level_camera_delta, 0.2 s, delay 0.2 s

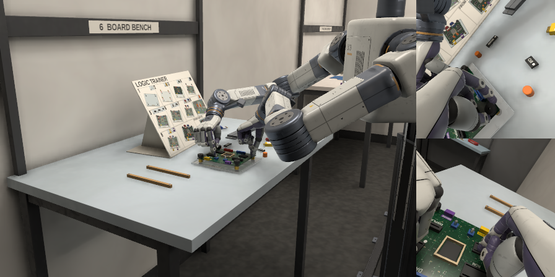R 13 399 1260, 8 93 -36, -51 -28 -81, 0, tips 21 44 80, 18 44 123, 6 43 75, -10 40 66, -22 39 60. L 149 395 1264, 0 100 0, 69 0 -73, 0, tips 3 -36 124, 28 -56 125, 7 -45 69, -10 -42 62, -21 -40 56. Base. Camera 433, 0 27 96, 100 0 0

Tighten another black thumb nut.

R501516501501500499500t501501500i494507502m500500500r500500501l500500500 L498502500500500500512t507509500i493492500m500500499r500500500l500500500 B500500500
